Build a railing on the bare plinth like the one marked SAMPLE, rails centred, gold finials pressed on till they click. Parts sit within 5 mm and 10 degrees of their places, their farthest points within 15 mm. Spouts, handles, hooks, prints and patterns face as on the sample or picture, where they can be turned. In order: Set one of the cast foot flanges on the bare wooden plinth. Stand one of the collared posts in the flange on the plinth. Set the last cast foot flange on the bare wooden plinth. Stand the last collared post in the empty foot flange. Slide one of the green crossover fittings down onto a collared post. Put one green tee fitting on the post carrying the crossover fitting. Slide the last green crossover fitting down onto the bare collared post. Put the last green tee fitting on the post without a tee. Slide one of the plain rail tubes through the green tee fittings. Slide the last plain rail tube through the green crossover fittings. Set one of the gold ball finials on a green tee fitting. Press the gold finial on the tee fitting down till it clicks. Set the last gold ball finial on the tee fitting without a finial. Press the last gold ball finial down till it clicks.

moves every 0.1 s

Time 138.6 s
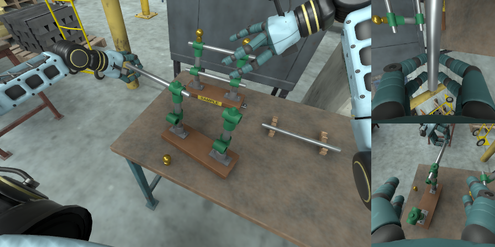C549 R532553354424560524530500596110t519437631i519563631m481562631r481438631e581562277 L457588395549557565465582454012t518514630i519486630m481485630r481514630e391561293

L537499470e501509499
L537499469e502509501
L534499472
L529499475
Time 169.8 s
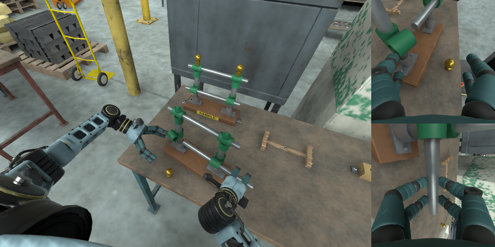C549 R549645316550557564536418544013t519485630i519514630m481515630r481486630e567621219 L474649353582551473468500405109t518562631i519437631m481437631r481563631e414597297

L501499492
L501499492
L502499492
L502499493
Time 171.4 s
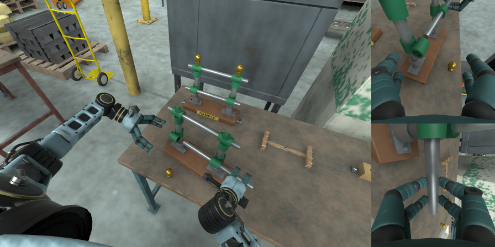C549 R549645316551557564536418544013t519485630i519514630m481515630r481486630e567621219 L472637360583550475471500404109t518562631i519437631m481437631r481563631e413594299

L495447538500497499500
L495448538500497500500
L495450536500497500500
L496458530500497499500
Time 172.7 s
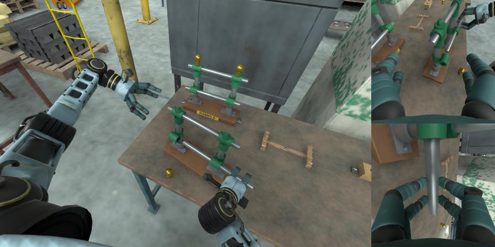C549 R549645316550557565536418544013t519485630i519514630m481515630r481486630e567621219 L469614378584549478475500403109t518562631i519437631m481437631r481563631e421583313

hold
R502500500
hold
hold
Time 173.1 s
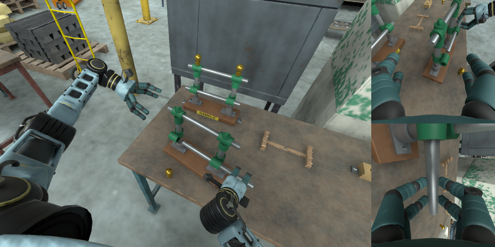C549 R549645316549557566536418545013t519485630i519514630m481515630r481486630e568621219 L469614378584549478475500403109t518562631i519437631m481437631r481563631e421583313

hold
R498500502
R494500505
R491500507
R489499508
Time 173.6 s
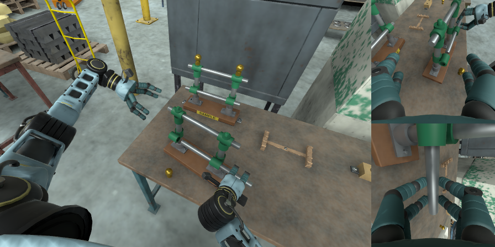C549 R547646318549557566536418545013t519485630i519514630m481515630r481486630e566621220 L469614378584549478475500403109t518562631i519437631m481437631r481563631e421583314

R490500508500500500500
R490500507
R492500506
R493500504500501500500
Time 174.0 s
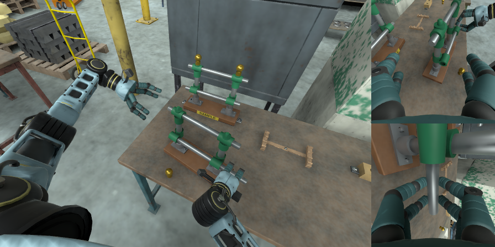C549 R544646320549557566535418545013t519485629i519514630m481515630r481486630e563621223 L469614378584549478475500403109t518562631i519437631m481437631r481563631e421583313

R494500503500502500500
R495500502
R495500502500502500500
R496500502
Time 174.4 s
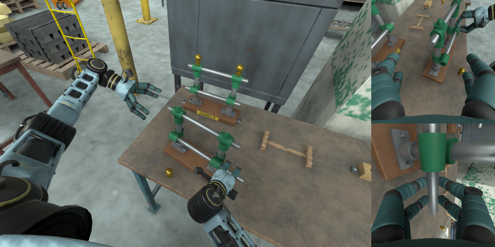C549 R542646321550557565536418545013t519485629i519514630m481515630r481486630e561621225 L469614378584549478475500403109t518562631i519437631m481437631r481563631e421583313

hold
hold
hold
hold
Rt500512496i500477488m500477488r500521490
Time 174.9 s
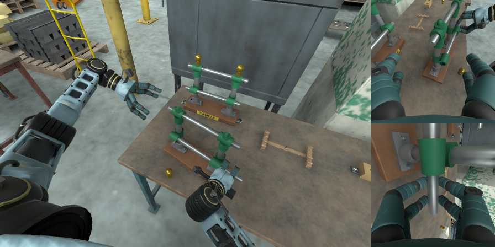C549 R541646322550557565536418544013t519485630i519514630m481515630r481486630e560621225 L469614378584549478475500403109t518562631i519437631m481437631r481563631e421583313

Rt500501500i500501500m500501500r500500501
Rt500498500i500502500m500502500r500498500
Rt500496500i500504500m500504500r500496500
Rt500494500i500506500m500506500r500494500
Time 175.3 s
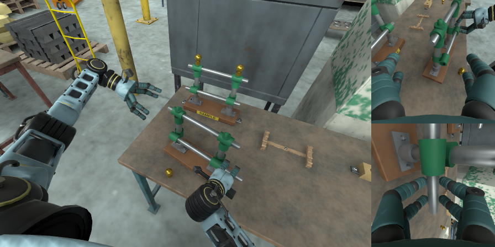C549 R541646322551557564536418544019t519482630i519518630m481518630r481482630e560621225 L469614378584549478475500403109t518562631i519437631m481437631r481563631e421583313

Rt500492500i500507500m500507500r500493500
Rt500495501m500505501
Ri500503501
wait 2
Rr500500501
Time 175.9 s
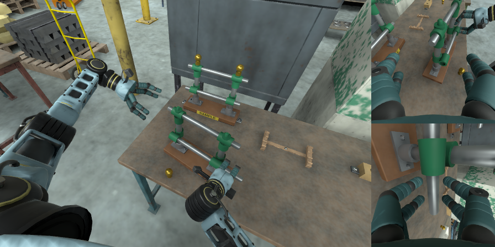C549 R541646322551557564536418544032t519476631i519524631m481524631r481476630e559621225 L469614378584549478475500403109t518562631i519437631m481437631r481563631e421583313

hold
R504499496
R511499490
R518499484e518502487
R524499480
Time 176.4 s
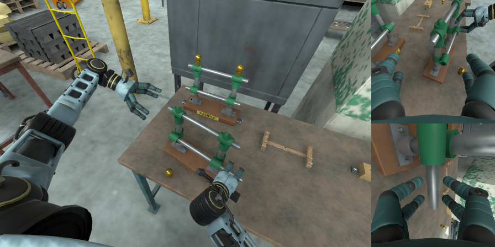C549 R545645319551557564536418544032t519476631i519524631m481524631r481476631e562621223 L469614378584549478475500403109t518562631i519437631m481437631r481563631e421583313

R527499477
R528499476
R527500476
R524501477
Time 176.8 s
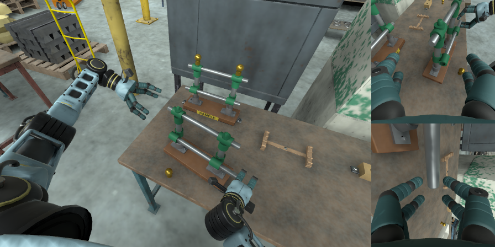C549 R553645312550558565537418544032t519476631i519524631m481524631r481476631e570621215 L469614378584549478475500403109t518562631i519437631m481437631r481563631e421583313

R517506480
R506513483
R496515489
R489512497
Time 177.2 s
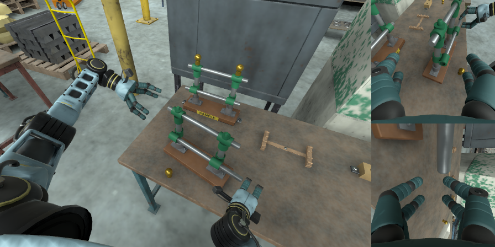C549 R555649307551557564536418544032t519476631i519524631m481524631r481476631e573620210 L469614378584549478475500403109t518562631i519437631m481437631r481563631e421583314

R488505502
hold
R497500501
hold
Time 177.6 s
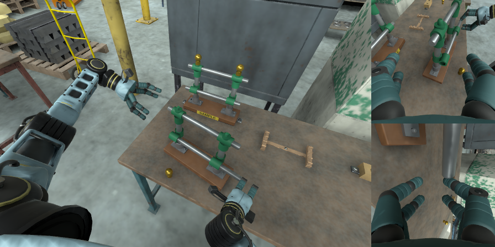C549 R553650308551557564536418544032t519476631i519524631m481524631r481476631e571621211 L469614378584549478475500403109t518562631i519437631m481437631r481563631e421583313

hold
hold
hold
R498499500
R497500502
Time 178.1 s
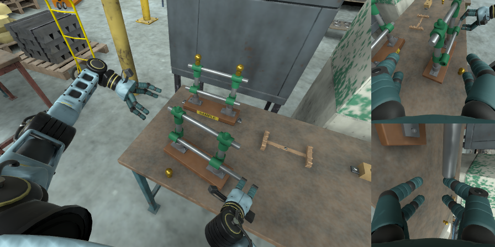C549 R553650308551557564536418544032t519476631i519524631m481524631r481476631e571621211 L469614378584549478475500403109t518562631i519437631m481437631r481563631e421583313

R496500503
R495500503
R495500502
R495500502
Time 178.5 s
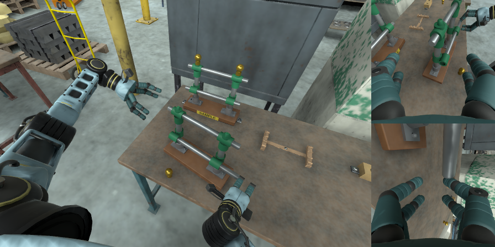C549 R551650309551557564536418544032t519476631i519524631m481524631r481476631e569621212 L469614378584549478475500403109t518562631i519437631m481437631r481563631e421583313

R495499503e498500507
R495499503
R495499503
R495500503
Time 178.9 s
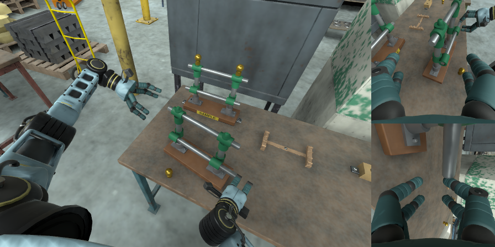C549 R549650310551557564536418544032t519476631i519524631m481524631r481476631e568621214 L469614378584549478475500403109t518562631i519437631m481437631r481563631e421583313

R495499503
R495499503
R495499503
R495500503
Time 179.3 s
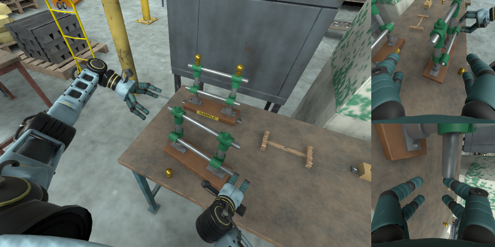C549 R547650312551557564536418544032t519476631i519524631m481524631r481476631e566621216 L469614378584549478475500403109t518562631i519437631m481437631r481563631e421583313

R495500503
R495500503
R495499503
R495499502
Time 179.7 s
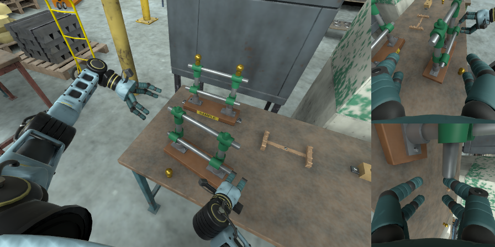C549 R545650313551557564536418544032t519476631i519524631m481524631r481476631e565621217 L469614378584549478475500403109t518562631i519437631m481437631r481563631e421583313

R495499502
R495499503
R495500503
R496500503
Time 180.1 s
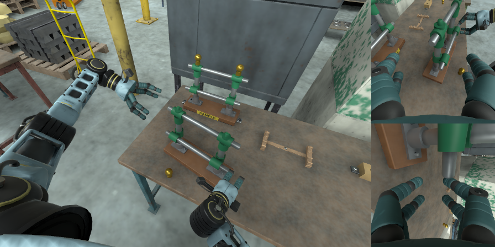C549 R544650315551557564537418544032t519476631i519524631m481524631r481476631e563621219 L469614378584549478475500403109t518562631i519437631m481437631r481563631e421583313

R497500501
hold
hold
hold
R507499495 L498499488500497502500t500493500i500506500m500506500r500493500
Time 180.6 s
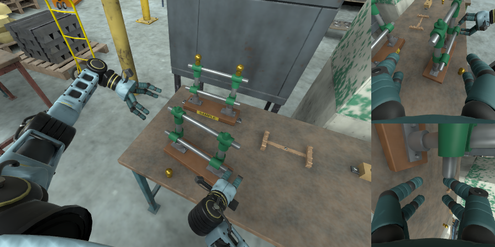C549 R543650315551557564536418544032t519476631i519524631m481524631r481476631e562621220 L469614378584549478475500403109t518562631i519437631m481437631r481563631e421583313

R514500492501501501500 L495500477500493503500t500487500i500512500m500513500r500487500e463507471
R525502494503504503500 L490503459500489506500
R533503499505507505500 L489504446500486506500t500488500i500511500m500512500r500488500
R542503503506510507500e517498496 L492507441500486507500t500488500i500511500m500512500r500488500e434470441
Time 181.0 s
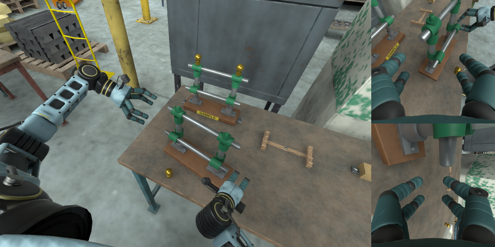C549 R548650314551557564539418542032t519476631i519524631m481524631r481476631e566621216 L466615371584553486484499401087t518551631i519447631m481448631r481552631e405584300

R548502504507512508500e518497496 L497510443499488506500t500487500i500511500m500512500r500488500e448465448
R553500502507513509500e520497494 L503514446498489506500t500489500i500511500m500512500r500488500e465481450
R560495498508515511500e521496488 L506521445498488506500t500495500i500511500m500510500r500490500e478503445
R564490492509516512500e523495482 L506528444499485507500t500496500i500504500m500505500r500495500
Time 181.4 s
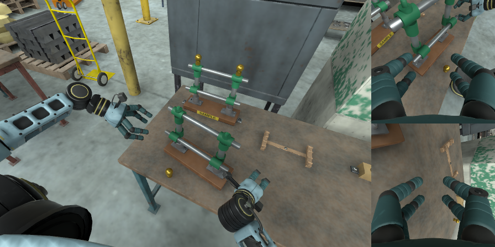C549 R564651316554558561552420530032t519476631i519524631m481524631r481476631e573621215 L466619353581559498499498400061t518537631i519459631m481460631r481539631e391577282

R567485484510517512500e523494477 L508536447500484508500i500504500m500504500r500496500
R566481478510518511500e523492474 L513543453500484509500t500497500i500503500m500504500r500496500
R564479474510518511500e522491473 L519550464499484509500t500499500i500501500m500501500r500499500
R564477474510517511500e521489473 L524555474499484508500i500503500m500501500r500499500e500501497
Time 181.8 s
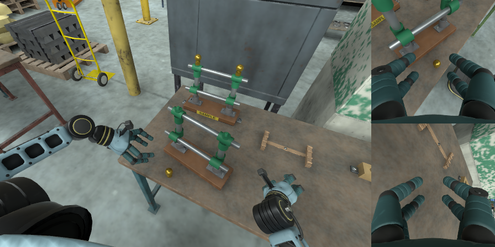C548 R588646310558559556568427507032t519476631i519524631m481524631r481476631e581618207 L469634336573567514520498402053t518533631i519464631m481466631r481534631e388580267

R563477473510517511500e520488473 L525557484499485507500e505509509
R563476473509516510500e519487474 L524554491500486507500e511521509
R562476472509516510500e518487476 L519545496500489506500e515527505
R558478473508515509500e515488479 L514533498500491505500e515528500
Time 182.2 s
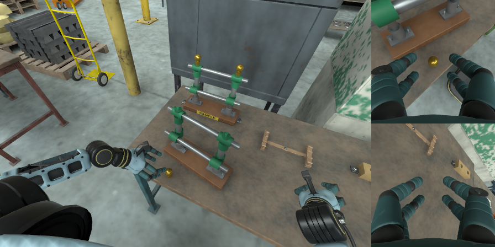C549 R609638301560561552576437487032t519476631i519524631m481524631r481476631e587614197 L477652333564573524536500407051t518534631i519466632m481466631r481534631e390585269

R549482478507513508500e511490485 L508519499
R536487484505510506500e507493490
R520492491
hold
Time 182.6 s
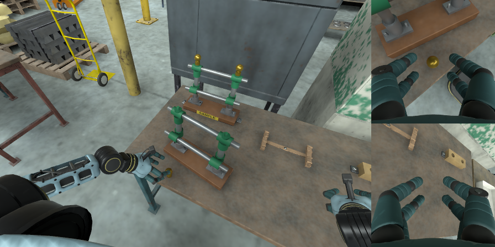C548 R622633295561563549579445473032t519476631i519524631m481524631r481476631e590611193 L479657333561574527540501408051t518534631i519466632m481466631r481534631e393590269

R502499498
hold
hold
L505506501
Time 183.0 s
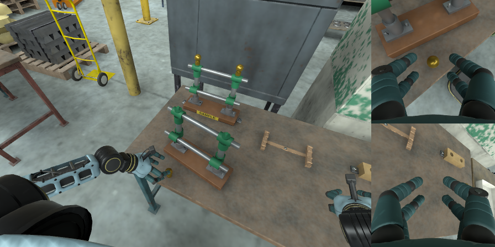C548 R623633295561563548579445472032t519476631i519524631m481524631r481476631e590611193 L479657333561574527540501408051t518534631i519466632m481466631r481534631e393590269

L510513504500501500500
L516521507
L518523508
L518522507
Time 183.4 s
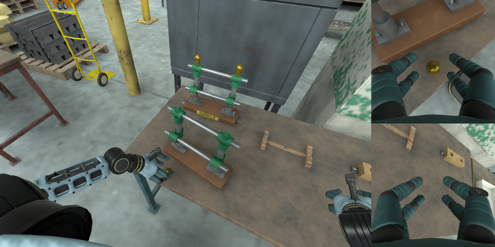C548 R623633295561563548579445472032t519476631i519524631m481524631r481476631e590611193 L483663335561574527539500408051t518534631i519466632m481466631r481534631e398596270

L516518505
L510511503
hold
L501501499
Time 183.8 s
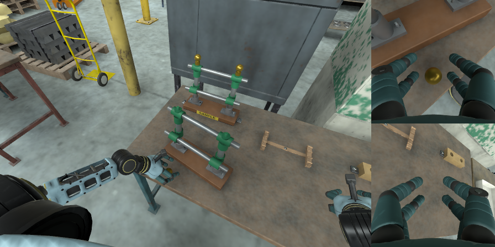C548 R623633295561563548579445472032t519476631i519524631m481524631r481476631e590611193 L487668337561575526539500408051t518534631i519466632m481466631r481534631e402601271

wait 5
L499499500
hold
hold
hold
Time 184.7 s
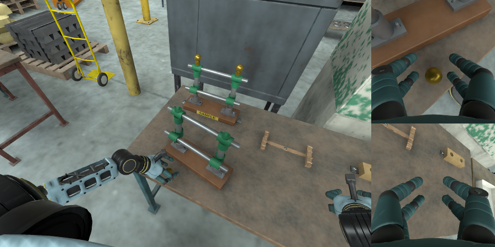C548 R623633295561563548579445472032t519476631i519524631m481524631r481476631e590611193 L487668337561575526539500408051t518534631i519466632m481466631r481534631e402601271

hold
Lm500507500r500492500
Lm500509502r500491502
Lm500518497r500482497
Lm500517496r500483496
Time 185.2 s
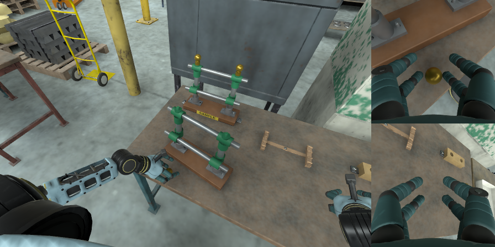C548 R623633295561563548579445472032t519476631i519524631m481524631r481476631e590611193 L487668337561574526539500408051t518534631i519466632m481477631r481523631e402601271

Lm500517495r500483495
Lm500517494r500483494
hold
hold
hold
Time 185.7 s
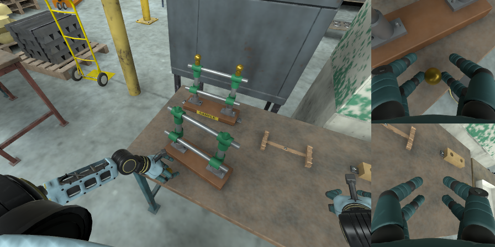C548 R623633295561563548579445472032t519476631i519524631m481524631r481476631e590611193 L487668337561574526539500408051t518534631i519466632m481479630r481521631e402601271

L500488499
L500475500500499499500
L501456502500497499500
L502443505500495500500
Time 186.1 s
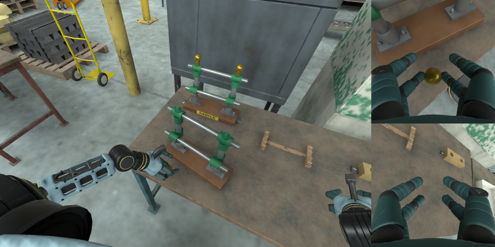C549 R623633295561563548579445472032t519476631i519524631m481524631r481476631e590611193 L487659337561574528541500409051t518534631i519466632m481479630r481521631e400599271

L503434508500494500500
L504431511500493500500
L505430513500493499500
L505431516500493500500
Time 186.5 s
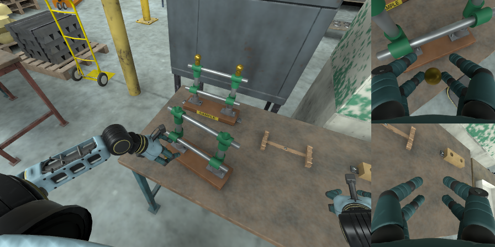C548 R623633295561563548579445472032t519476631i519524631m481524631r481476631e590611193 L488636341559574532548500412051t518534631i519466632m481479630r481521631e397595274

L504431517500493500500
L503432519500494500500
L502433522500494499500
L501434526500494499500
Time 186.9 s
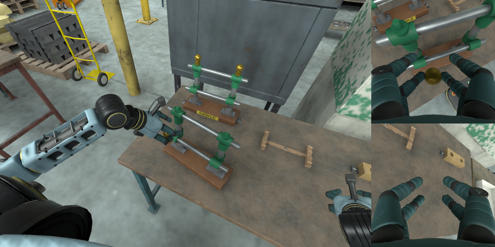C548 R623633295561563548579445472032t519476631i519524631m481524631r481476631e590611193 L489614348556574536554499416051t518534631i519466632m481479630r481521631e398592282

L499438531500493499500
L497443534500493500500
L496453532
L497465525501496500500
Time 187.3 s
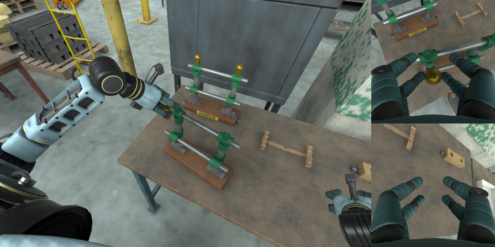C549 R623633295561563548579445472032t519476631i519524631m481524631r481476631e590611193 L488596359554575539560499420051t518534631i519466632m481479630r481521631e402587295

L498479515
hold
hold
hold
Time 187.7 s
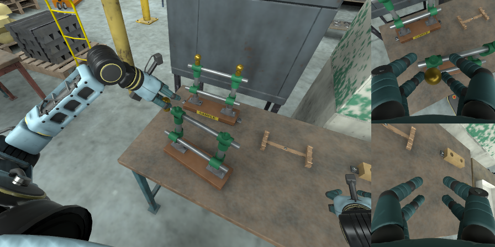C549 R623633295561563548579445472032t519476631i519524631m481524631r481476631e590611192 L488593362553574541561500421051t518534631i519466632m481479630r481521631e404586298

hold
hold
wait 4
L506501502
L512502507500500501500
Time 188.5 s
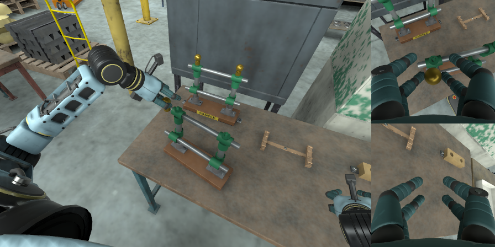C549 R623633295561563548579445472032t519476631i519524631m481524631r481476631e590611193 L489593363553574541561500421051t518534631i519466632m481479630r481521631e404586299

L520504512
L524504515501500502500
L523504514501500502500
L518502510501500502500
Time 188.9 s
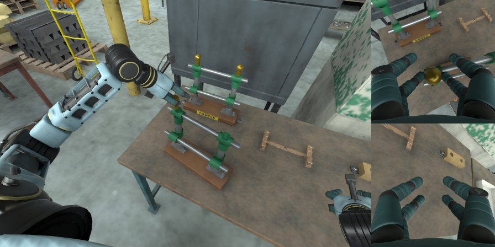C549 R623633295561563548579445472032t519476631i519524631m481524631r481476631e590611192 L496595368551575541561501421051t518534631i519466632m481479630r481521631e411588304

L510501505
hold
hold
hold
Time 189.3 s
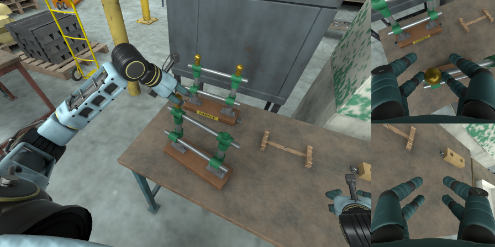C549 R623633295561563548579445472032t519476631i519524631m481524631r481476631e590611192 L498595369551575541561502421051t518534631i519466632m481479630r481521631e414589306

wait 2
L500500499
L500502499
L500504498
L499505498
